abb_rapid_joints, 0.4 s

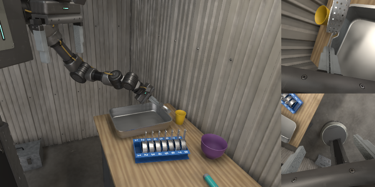R joints 130 -2 -105 94 -70 38 -172, 456 20 495, 0 0 -100, 0 -100 0, 110. L joints 6 31 -3 91 1 -59 -33, 574 540 117, 62 41 -67, -40 -57 -72, 0. Torso joints 937. Camera 816 -342 616, -32 84 -44, 92 38 4
T_ROB_R: MoveAbsJ [129.6,-2.5,-104.8,93.6,-70.4,38.4,-172.4], vmax, fine, tool0;
T_ROB_R: g_MoveTo 110.0;
T_ROB_L: MoveAbsJ [6.1,30.7,-2.9,91.4,1.3,-58.6,-32.5], vmax, fine, tool0;
T_ROB_L: g_MoveTo 0.4;
Set_torso [937.0];

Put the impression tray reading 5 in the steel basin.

T_ROB_R: MoveAbsJ [129.6,-2.6,-104.8,93.5,-70.4,38.5,-172.4], vmax, fine, tool0;
T_ROB_L: MoveAbsJ [5.6,34.2,-7.8,89.8,4.0,-54.4,-36.3], vmax, fine, tool0;
T_ROB_L: g_MoveTo 0.0;
